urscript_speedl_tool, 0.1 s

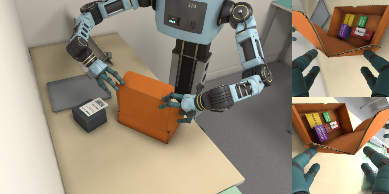R -108 641 812, 67 68 -28, 43 -67 -60, 84, tips 19 -51 131, 19 50 131, -19 50 131, -19 -50 131. L 124 642 681, -59 68 43, 74 67 -6, 84, tips 18 50 131, 19 -50 131, -19 -50 131, -19 50 131. Base. Camera 858, 2 65 76, 100 -3 0

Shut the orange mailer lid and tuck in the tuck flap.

speedl(in_tool([0.026, -0.012, 0.041, -0.75, 0.02, 0.24]), a=5) # right
rq_move(62) # right
set_thumb([0.000, 0.012, 0.007]) # right
set_index([0.000, 0.000, 0.000]) # right
set_middle([0.000, 0.000, 0.000]) # right
set_ring([0.000, 0.000, 0.000]) # right
speedl(in_tool([0.023, 0.014, 0.042, 0.76, 0.03, -0.23]), a=5) # left
rq_move(63) # left
set_thumb([0.000, 0.000, 0.000]) # left
set_index([0.000, 0.000, 0.000]) # left
set_middle([0.000, 0.000, 0.000]) # left
set_ring([0.000, 0.000, 0.000]) # left
set_base([0.000, 0.000, 0.00])
